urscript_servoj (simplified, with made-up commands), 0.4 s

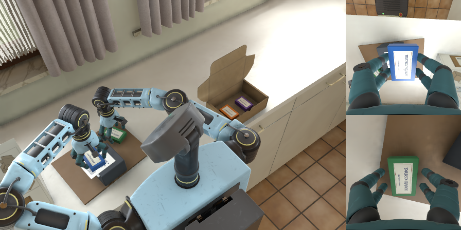R joints 94 -9 -109 37 -72 82 106, 573 26 33, -1 -1 -100, -46 89 0, 74, tips 19 -45 131, 19 45 131, -19 45 131, -19 -44 131. L joints 136 50 -114 118 -59 88 154, 385 174 201, 0 0 -100, -4 100 0, 49, tips 19 32 131, 19 -33 131, -19 -33 131, -19 32 131. Torso joints 728. Base. Camera -299 246 1119, 56 -34 -76, -57 -82 -5
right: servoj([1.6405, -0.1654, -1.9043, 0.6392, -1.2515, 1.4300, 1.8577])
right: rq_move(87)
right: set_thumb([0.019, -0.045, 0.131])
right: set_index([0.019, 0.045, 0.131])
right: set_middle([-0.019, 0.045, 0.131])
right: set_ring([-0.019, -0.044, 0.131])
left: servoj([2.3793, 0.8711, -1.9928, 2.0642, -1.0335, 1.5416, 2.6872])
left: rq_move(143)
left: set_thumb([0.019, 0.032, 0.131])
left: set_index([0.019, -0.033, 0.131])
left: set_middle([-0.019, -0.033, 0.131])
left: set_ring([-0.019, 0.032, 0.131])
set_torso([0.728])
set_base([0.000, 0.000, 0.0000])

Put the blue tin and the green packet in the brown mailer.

right: servoj([1.6269, -0.1608, -1.9104, 0.6497, -1.2586, 1.4103, 1.8632])
right: set_thumb([0.019, -0.046, 0.131])
right: set_index([0.019, 0.044, 0.131])
right: set_ring([-0.019, -0.045, 0.131])
left: servoj([2.3792, 0.8701, -1.9924, 2.0632, -1.0329, 1.5420, 2.6872])
left: rq_move(177)
left: set_thumb([0.019, 0.017, 0.128])
left: set_index([0.019, -0.009, 0.125])
left: set_middle([-0.019, -0.009, 0.125])
left: set_ring([-0.019, 0.009, 0.125])
